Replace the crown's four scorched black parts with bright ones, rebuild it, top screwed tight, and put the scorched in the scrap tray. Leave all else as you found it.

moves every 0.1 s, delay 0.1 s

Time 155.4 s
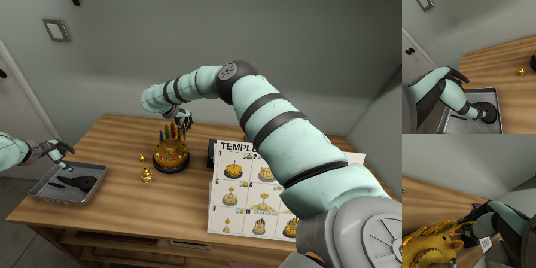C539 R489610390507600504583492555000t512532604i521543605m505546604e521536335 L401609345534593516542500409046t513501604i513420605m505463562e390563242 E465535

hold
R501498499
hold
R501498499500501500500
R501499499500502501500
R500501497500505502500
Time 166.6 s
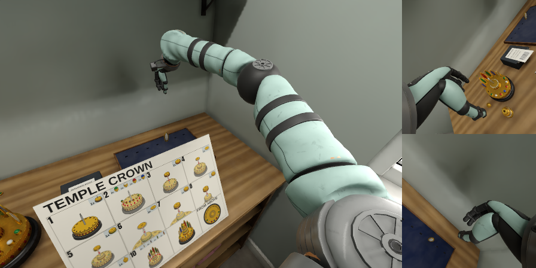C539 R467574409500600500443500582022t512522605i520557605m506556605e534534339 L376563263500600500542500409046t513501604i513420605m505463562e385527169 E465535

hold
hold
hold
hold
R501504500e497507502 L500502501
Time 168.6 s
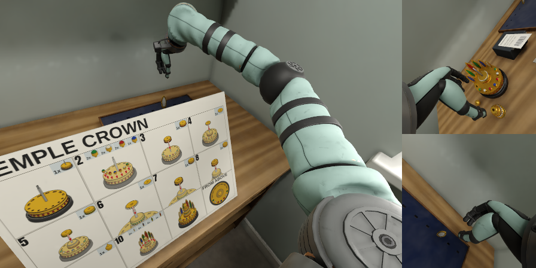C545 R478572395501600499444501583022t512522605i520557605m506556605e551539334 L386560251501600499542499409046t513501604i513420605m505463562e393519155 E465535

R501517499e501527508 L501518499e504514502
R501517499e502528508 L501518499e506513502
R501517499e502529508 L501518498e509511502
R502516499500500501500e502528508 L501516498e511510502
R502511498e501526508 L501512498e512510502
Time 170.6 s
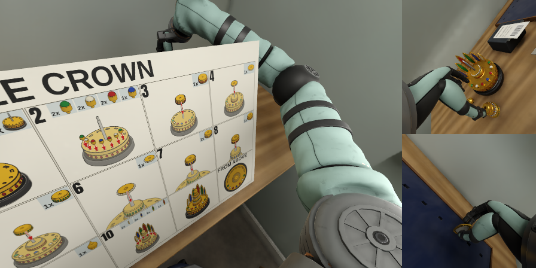C550 R485577385500600500445500583020t513523605i520556605m506555605e562546329 L394550240500600500540500408046t513501604i513420605m505463562e411504144 E465535

hold
hold
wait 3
R500499500
hold
hold
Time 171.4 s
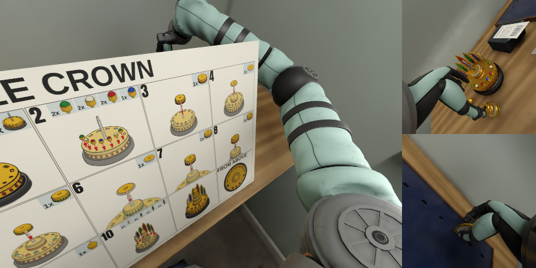C550 R485577385500600500445500583020t513523605i520556605m506555605e562546329 L394550240500600500540500408046t513501604i513420605m505463562e410504145 E465535

R501499499
hold
Rt500506500i500495500m500495500
hold
Rt500506500i500494500m500495500
Rt500506500i500494500m500495500
Rt500505500i500494500m500495500
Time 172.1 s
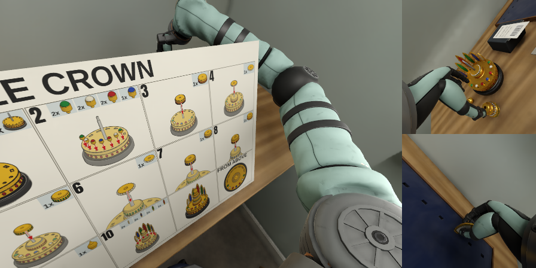C550 R485577385500600500445500583009t513529605i520550606m506550605e562546329 L394550240500600500540500408046t513501604i513420605m505463562e411504145 E465535

Rt500505500i500494500m500495500
Rt500506500i500494500m500495500
Rt500502499i500498499m500499500
Rt500507497i499497498m499498498
Rt501512495i498495497m499496497
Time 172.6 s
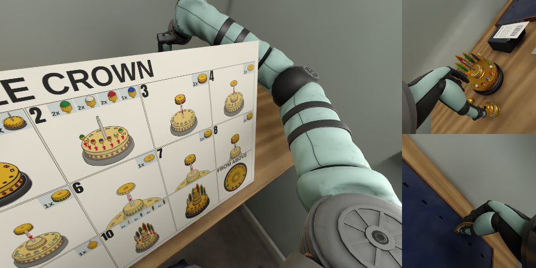C550 R485577385500600500445500583001t513532606i521545606m506546606e562546329 L394550240500600500540500408046t513501604i513420605m505463562e410504145 E465535

Rt501515494i498494497m499495497
Ri498493498
R501494499
R501485499t501512496
R501477499i498493497
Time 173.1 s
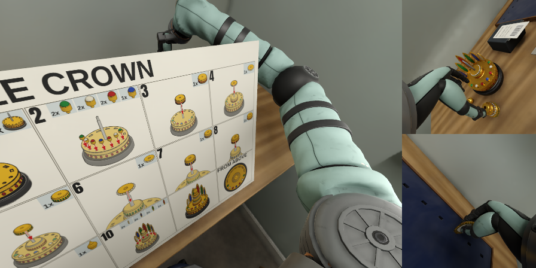C550 R485576385500600500445500583000t513534604i520545606m505546605e562546329 L394550240500600500540500408046t513501604i513420605m505463562e410504145 E465535

R501471499
R501471498499500500500
R501473498
R501480499
R501490499
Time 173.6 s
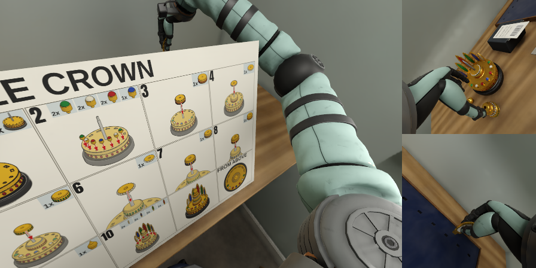C550 R486562385500600499445501583000t512533605i520545605m505546605e560540329 L394550240500600500540500408046t513501604i513420605m505463562e411504145 E465535

hold
hold
R501498499
R501494498e498497499 L501495498e498496502
R501486498501500501500e497492497 L501488497501500500500e500488501
R502479498e496486495 L502482497e498481500
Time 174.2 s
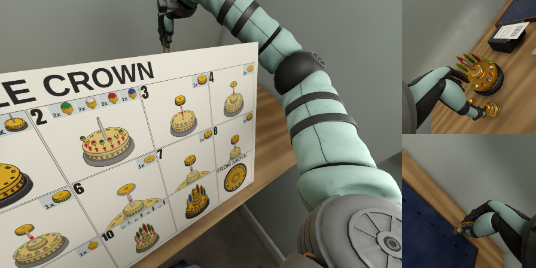C550 R485561385500600499445501583000t512533605i520545605m505546605e559539329 L394550241500600500540500408046t513501604i513420605m505463562e411504145 E465535

R502476497e494481493 L502477497e495478501
R501473498501500500500e491479493 L501474498e494478501
R501475499e491480493 L500476498e493480501
R500478499e492480492 L500477499e492482501
R500479500e492479492 L501478499501500501500e491484501
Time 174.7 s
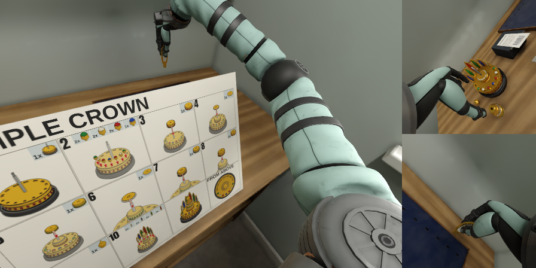C547 R479561392499600501444499583000t512533605i520545605m505546605e552543333 L389551246500600501541501409046t513501604i513420605m505463562e407507150 E465535

R501479499e492479492 L501479499e490485501
R501479499e492479492 L501479499e489487502
R501479499e491479492 L501479499500500500500e488490502
R500480499e491480492 L501479499e488493502
R500481500e491480492 L500481498e488495501
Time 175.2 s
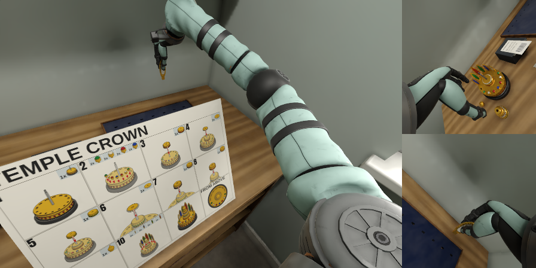C543 R473566399499600500443499582000t512533605i520545605m505546605e542545336 L384555253499600501542501409046t513501604i513420605m505463562e397513157 E465535

R501480499e490480492 L499480498e493489501
R501479499500500500500e490479491 L500479498500500500500e503473501
R501481499e489479491 L501480498e511461502
R501480499e488478491 L502479499e514456504
R501479500500500500500e487477490 L502478500e514457505
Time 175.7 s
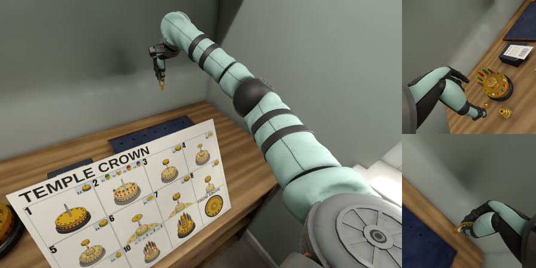C541 R468569405499600500443500582000t512533605i520545605m505546605e534548338 L380558258500600501542501409046t513501604i513420605m505463562e394516162 E465535

R501483500e487479491 L501481500500500500500e511462506
R501488500e489482491 L500486500e508466507
R500493499e490490493 L500492500e506478506
R500498499500500500500 L500497499500500500500e503491504
hold
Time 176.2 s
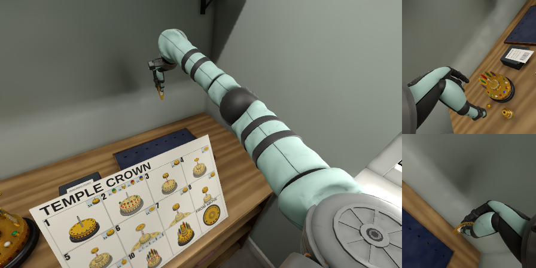C539 R465574410500600499442500582000t512533605i520545605m505546605e525550338 L376563263500600500543500409046t513501604i513420605m505463562e397507169 E465535

L501497500
hold
hold
hold
B500504500
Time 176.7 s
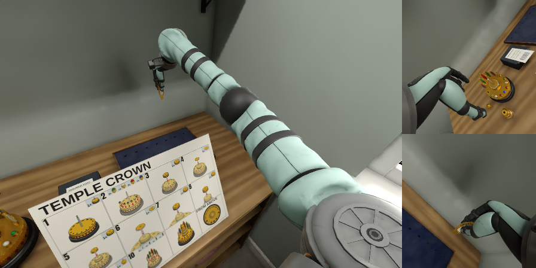C539 R465574410500600499442500582000t512533605i520545605m505546605e526549338 L377562263500600500542500409046t513501604i513420605m505463562e397507169 E465535

B500511500
B500517500
B500523500
B499529500
B499535500
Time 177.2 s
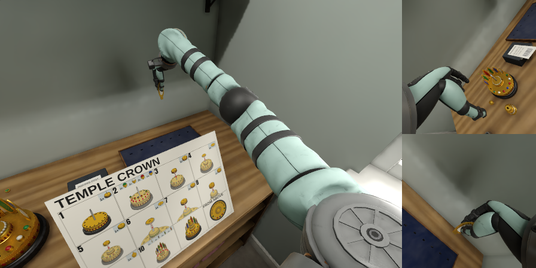C539 R465574409500600499442500582000t512533605i520545605m505546605e525549337 L376562262500600500542500409046t513501604i513420605m505463562e397507168 E465535

B499541500
B499546500
B499550500
B499554500
B499558500
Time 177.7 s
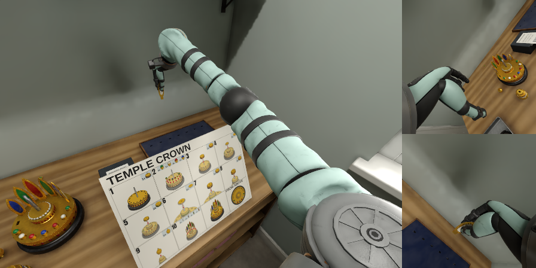C539 R465574410500600499442500582000t512533605i520545605m505546605e528549339 L377562263500600500542500409046t513501604i513420605m505463562e399507170 E465535

B499562500
B499565501
B499567501
B499570500
B499571500
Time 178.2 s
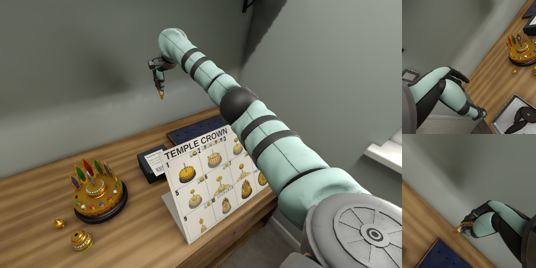C539 R465574410500600499442500582000t512533605i520545605m505546605e526549338 L377562263500600500542500409046t513501604i513420605m505463562e397507169 E465535

B499571500
B499571500
Rt502513495i499494498m500494497 B499572500
B499571500
B498569500
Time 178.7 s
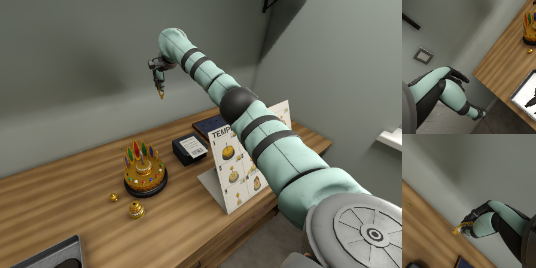C539 R465573410500600499442500582000t512534605i520545606m505546605e526549338 L377562263500600500542500409046t513501604i513420605m505463562e397507169 E465535

B498567501
B499565501
B499561500
B499558500
B499554500
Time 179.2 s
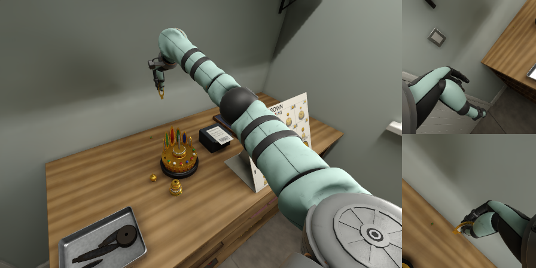C539 R465573410500600500442500582000t513534605i520545606m506546605e526549338 L377562263500600500542500409046t513501604i513420605m505463562e398507169 E465535

B499550500
B499545500
B500540500
B500535500
B499529500
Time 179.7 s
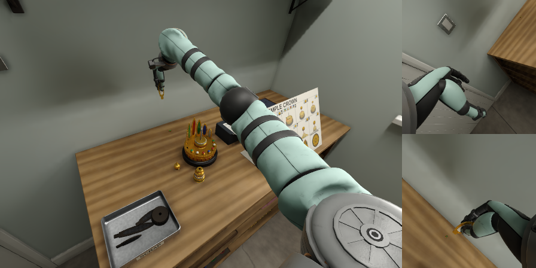C539 R465573410500600500442500582000t513534605i520545606m506546605e528549340 L377562263500600500542500409046t513501604i513420605m505463562e399507171 E465535

B499523500
B500517500
B500511500
hold
hold
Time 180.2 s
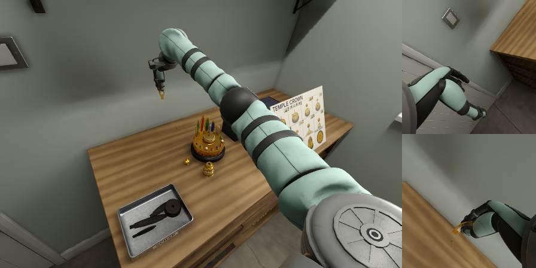C539 R465573410500600500443500582000t513534605i520545606m506546605e527549339 L377562263500600500542500409046t513501604i513420605m505463562e398507169 E465535

hold
R509503495500492500500
R516507490501483501500
R526512486501474502500
R534517483501466502500
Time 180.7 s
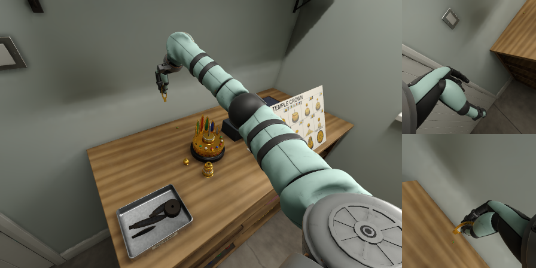C539 R470576407499600501429499570000t513534605i520545606m506546605e532553339 L377562263500600500542500409046t513501604i513420605m505463562e397507169 E465535

R539520482501461502500
R541521482500459502500
R540521481500458503500
R539521481500458503500
R538524481499460502500
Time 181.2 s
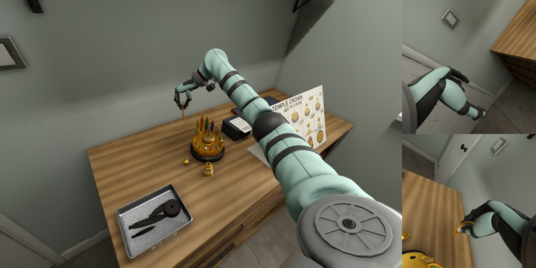C539 R490588398494600501400494503000t513534605i520545606m506546605e549565339 L376562263500600500542500409046t513501604i513420605m505463562e397507169 E465535

R534527483499463502500
R521529489499477501500
R508530495
R502527497
R500523498
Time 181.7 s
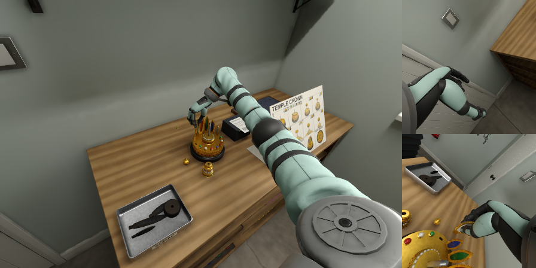C539 R501604392492600497408492462000t513534605i520545606m506546605e550570338 L377562263500600500542500409046t513501604i513420605m505463562e397507169 E465535

R501519499500499500500
R501516498
R500509498
hold
hold
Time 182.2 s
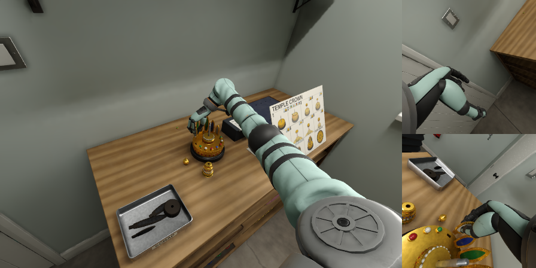C539 R501613392492600497408492461000t513534605i520545606m506546605e548574337 L377562263500600500542500409046t513501604i513420605m505463562e397507169 E465535

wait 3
R500498498
hold
hold
Rt503512495i498493497
hold
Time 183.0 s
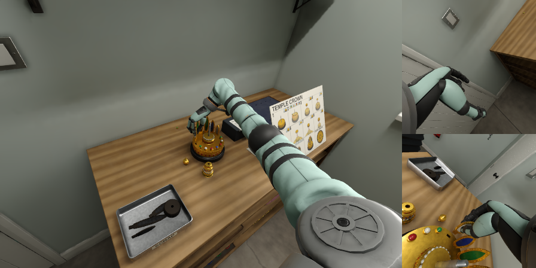C539 R501613392493600497408492461000t513534605i520545606m506546605e548574337 L377562263500600500542500409046t513501604i513420605m505463562e397507169 E465535

R501499498500501500500
R502503499499502499500
R503507499499502499500
R502508499499502500500
R501507499
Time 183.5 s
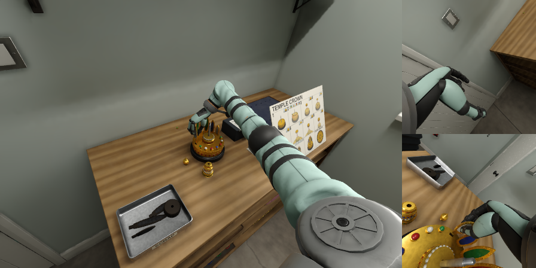C539 R502616392493600496407492463000t513533604i519545605m506545605e549575337 L377562263500600500542500409046t513501604i513420605m505463562e397507169 E465535

R501507499
R501507499
R501507498
R501507498
R501504499
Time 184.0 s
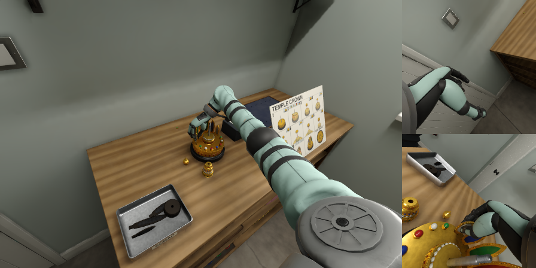C539 R502621392493600495407492464000t513533604i519545605m506545605e547576336 L377562263500600500542500409046t513501604i513420605m505463562e397507169 E465535

hold
R500500498
hold
Rt501509497i499495498m499497499
R501499499t500503499i500498499m500499499
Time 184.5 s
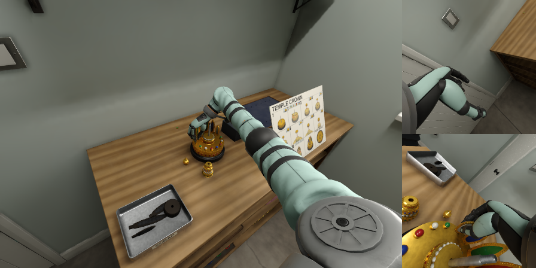C539 R502621392493600495407492464000t513533604i519545605m505545604e547576337 L377562263500600500542500409046t513501604i513420605m505463562e397507169 E465535

Rt500499500i500501500m500501500
R501498499t500499500i500501500
R501496498t500498500i500502500m500502500
R500486498t500498500i500503500m500503500
R501475499t500494500i500506500m500506500
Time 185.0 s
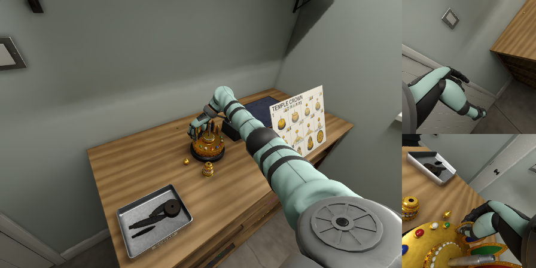C539 R502620392493600495407492464004t513531605i520547605m505547605e547576336 L377562263500600500542500409046t513501604i513420605m505463562e397507169 E465535

R501466499t500489500i500511500m500511501
R501463496500501500500t500485500i500515500m500515501
R507476486501504499500t500482500i500518500m500518501
R513495474501507498500t500481500i500518500m500519500
R517514466500510498500t500485500i500515500m500514500
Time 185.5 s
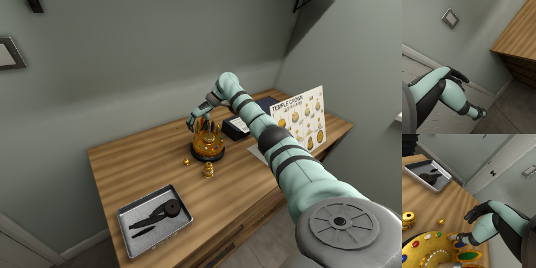C539 R505607387495600498405495470046t513511605i520569606m505569606e561578334 L377562263500600500542500409046t513501604i513420605m505463562e397507169 E465535

R519527461500511498500
R519532460501511498500
R518531463500511498500t500498500
R514524471500509499500
R509516480500505499500
